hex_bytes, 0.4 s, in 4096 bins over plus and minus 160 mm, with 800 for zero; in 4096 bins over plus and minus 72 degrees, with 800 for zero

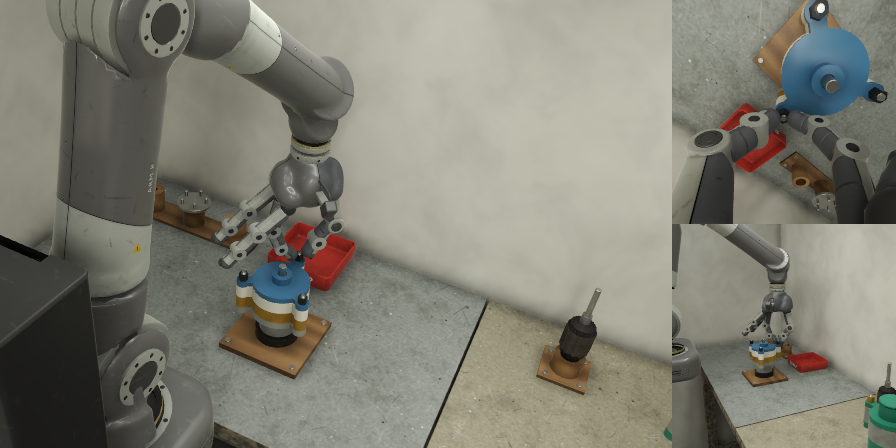R 20 700 909, 0 100 0, -95 0 -32, 7, tips 0 -16 176, 30 126 155, 0 14 179, -30 127 155. Camera 853, 7 58 81, 99 -11 0

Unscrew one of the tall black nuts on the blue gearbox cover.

8007FF800800800800DD480073D8178008008008008EB82A800800800
